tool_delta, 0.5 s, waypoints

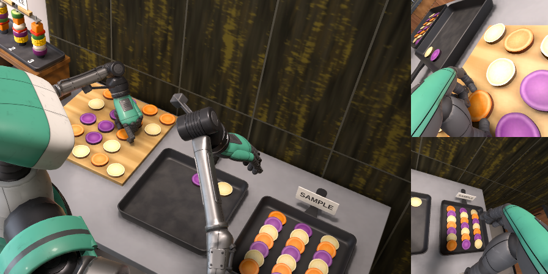R 138 882 829, 0 100 0, 85 0 53, 96, tips 15 -12 123, 21 106 124, 4 106 125, -13 107 122, -28 104 102. L -135 1264 1314, 0 100 1, -55 0 84, 31, tips 15 -15 109, 16 -78 110, 6 -44 67, -9 -40 59, -21 -41 54. Base. Camera 1278, 7 68 73, 99 -10 0

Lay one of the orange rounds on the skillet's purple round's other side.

R501501500500500500500 L497491474500501500485t500494500i500506498m500500497r500499497l500499498 B500500500
